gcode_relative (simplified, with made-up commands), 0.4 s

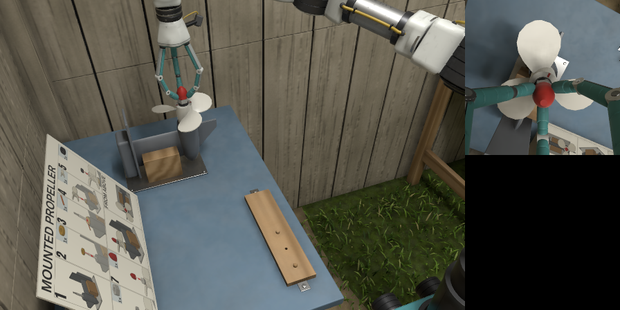R 592 -578 1012, 0 0 -100, 9 100 0, 22, tips 0 -16 199, 16 10 199, -14 9 199. Base. Camera 729 330 1583, -21 -72 -66, -95 32 -5

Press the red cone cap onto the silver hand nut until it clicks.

G91 G1 X-0.4 Y-0.1 Z15.1 A0.0 B0.0 C0.0 S25.6
M100 (thumb) 0.0 -17.0 5.1
M100 (index) 23.6 14.5 9.8
M100 (middle) -23.8 14.4 9.7
